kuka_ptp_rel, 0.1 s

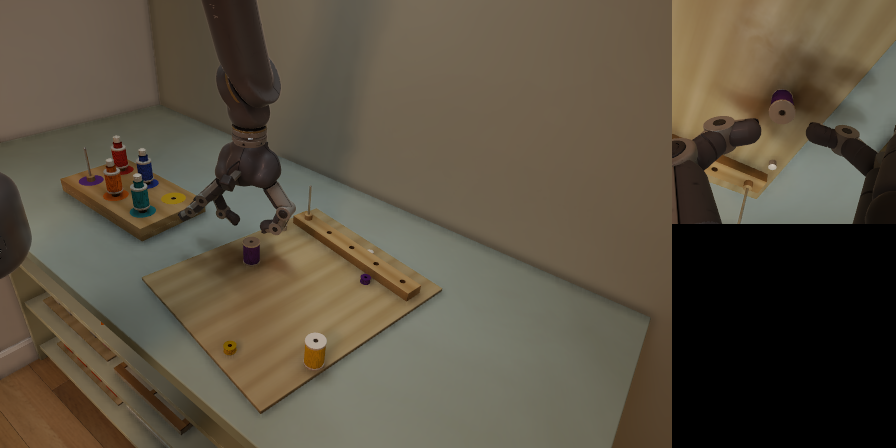R joints 13 48 11 109 -27 29 -97, 563 -33 95, -1 1 -100, -21 98 1, 43, tips 0 -35 158, 30 122 160, 0 32 160, -30 125 157. Torso joints 896. Base. Camera -55 -521 606, 76 37 -53, 49 -87 8

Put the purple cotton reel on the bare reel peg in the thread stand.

PTP_REL {A1 -0.07, A2 0.48, A3 -0.12, A4 -0.23, A5 -0.04, A6 -0.29, A7 0.14}
GRIP(43.5)
